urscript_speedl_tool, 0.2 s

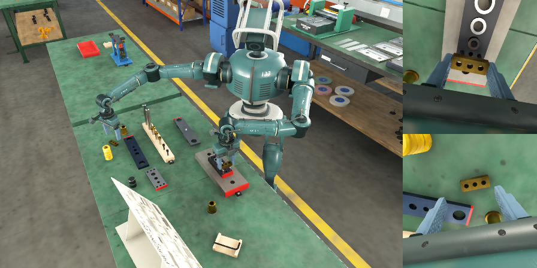R -507 1003 1333, 1 100 0, -80 1 60, 78. L 73 968 1045, 0 100 0, 89 0 46, 56. Base. Camera 1067, -2 61 80, 100 4 0

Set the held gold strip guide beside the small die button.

speedl(in_tool([0.010, 0.048, 0.080, 0.01, -0.01, 0.06]), a=5) # right
rq_move(74) # right
speedl(in_tool([0.000, 0.000, 0.000, 0.00, 0.00, 0.00]), a=5) # left
rq_move(149) # left
set_base([0.000, 0.000, 0.00])
